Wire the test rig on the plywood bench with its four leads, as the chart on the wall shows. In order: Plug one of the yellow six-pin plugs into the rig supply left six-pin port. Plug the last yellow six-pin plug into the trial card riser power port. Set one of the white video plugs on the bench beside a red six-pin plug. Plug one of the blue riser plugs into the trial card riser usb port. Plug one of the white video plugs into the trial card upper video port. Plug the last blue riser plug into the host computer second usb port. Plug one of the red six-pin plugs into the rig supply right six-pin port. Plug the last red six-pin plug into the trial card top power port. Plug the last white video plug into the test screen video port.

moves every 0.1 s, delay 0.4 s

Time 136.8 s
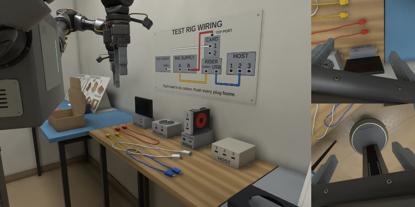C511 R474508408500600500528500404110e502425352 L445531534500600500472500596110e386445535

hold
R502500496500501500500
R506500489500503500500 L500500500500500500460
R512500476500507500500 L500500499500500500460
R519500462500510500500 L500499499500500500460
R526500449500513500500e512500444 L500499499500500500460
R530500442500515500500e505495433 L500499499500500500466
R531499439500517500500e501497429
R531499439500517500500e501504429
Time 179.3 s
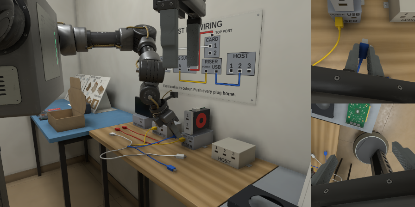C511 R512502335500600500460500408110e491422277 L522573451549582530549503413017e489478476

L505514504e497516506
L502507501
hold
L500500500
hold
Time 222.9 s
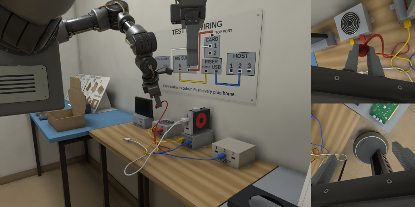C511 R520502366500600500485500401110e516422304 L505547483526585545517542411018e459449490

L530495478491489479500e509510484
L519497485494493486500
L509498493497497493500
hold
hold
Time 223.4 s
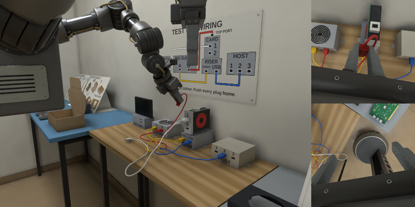C511 R520502366500600500485500401110e516422304 L527540467553573544558506419018e466452477

hold
hold
L505500504501500498500
L510501508503500495500
L518502514506500492500
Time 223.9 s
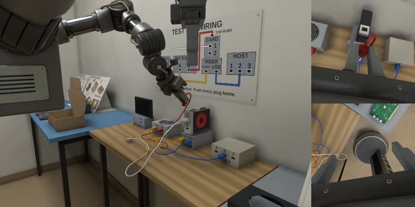C511 R520502366500600500485500401110e516422304 L530540465556571543561500421018e467453476

L524502518508500489500
L527502520509500488500
L525503519509500488500
L518506514507500491500e504522501
L511510509504500494500e502523506
L505513505e502522507
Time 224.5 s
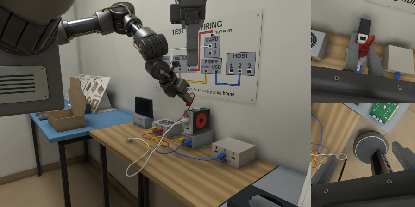C511 R520502366500600500485500401110e516422304 L537541471563561548561500421018e468458474

L502514502e502518504
L500513500e500515505
L500514500e500517506
L500517500e499517506
L500519501e498517507
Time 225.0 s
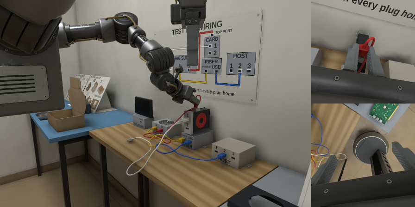C511 R520502366500600500485500401110e516422304 L543545476569550553561500421018e470467475

L500516500e498514506
Le499512505
L500511501
L500507501
L500503501
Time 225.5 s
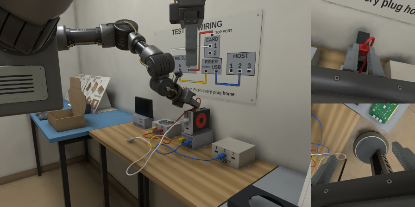C511 R519502366501600500485500401110e516422304 L543547476570547554561499421018e470473478

L500499501
hold
hold
hold
L500499500501500500510
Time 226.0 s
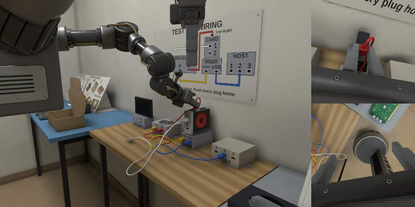C511 R520502366500600500485500401110e516422304 L543547476569549553561499421018e469473479

hold
hold
L500500500
hold
hold
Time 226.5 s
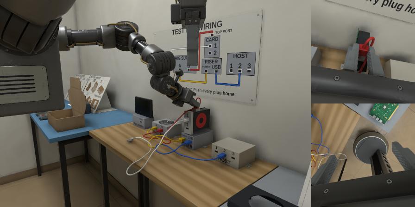C511 R520502366500600500485500401110e516422304 L544547476569550553561500421020e469472479

L497499498
L494497496499500500500
L488493492
L482489490497498500506e500488496
L474489491492494500500e500478492
L467490495487489501508e498470493
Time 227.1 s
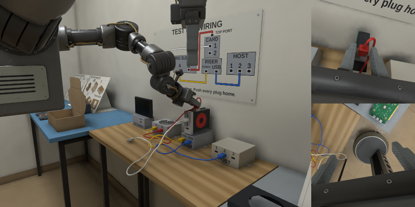C511 R520502366500600500485500401110e516422304 L543546475569550553561500421028e469472479

L461496502481483502500e494464499
L457501508476479503500e490462505
L455508512474475503500e488465509
L453513512473472504500e486470514
L453517512475470504500e487481518
